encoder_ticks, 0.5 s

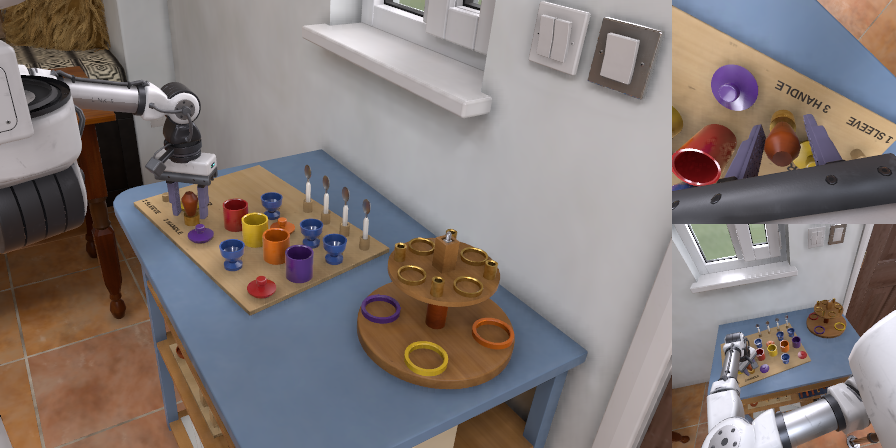R joints -93 94 104 105 -90 -75 -48, 607 325 39, 0 0 -100, -59 80 0, 46. Torso joints 616. Base. Camera 96 -630 644, 59 62 -51, 73 -68 3
992,3114,3229,3241,1023,1190,1501,46,616,0,0,2048

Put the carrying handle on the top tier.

993,3109,3234,3240,1030,1194,1500,22,616,0,0,2048
